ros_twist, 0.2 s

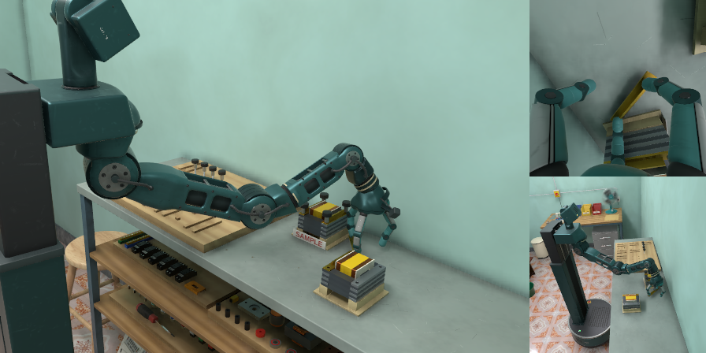R 670 -218 35, 0 0 -100, -76 64 -1, 79, tips 0 -45 152, 43 25 152, -42 24 152. Base. Camera -315 -943 665, 61 71 -36, 77 -64 5

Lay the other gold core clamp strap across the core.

twist: {linear: {x: 0.003, y: -0.024, z: 0.049}, angular: {x: 0.00, y: 0.00, z: 0.00}}
gripper: {position: 0.064}
thumb: {thumb_x: 0.000, thumb_y: 0.000, thumb_z: 0.000}
index: {index_x: 0.000, index_y: 0.000, index_z: 0.000}
middle: {middle_x: 0.000, middle_y: 0.000, middle_z: 0.000}
cmd_vel: {linear: {x: 0.000, y: 0.000}, angular: {z: 0.00}}
